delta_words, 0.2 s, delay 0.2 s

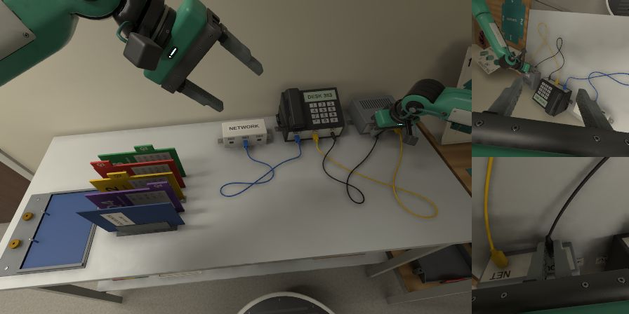R 450 605 533, -3 95 30, -100 0 -9, 10. L -13 227 305, 70 71 6, -71 70 -7, 79. Base. Camera 643, -4 80 59, 100 5 0

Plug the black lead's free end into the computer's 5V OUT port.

R left 2 up 2 away 15 tipaway 1 close 10 L right 0 B500500500
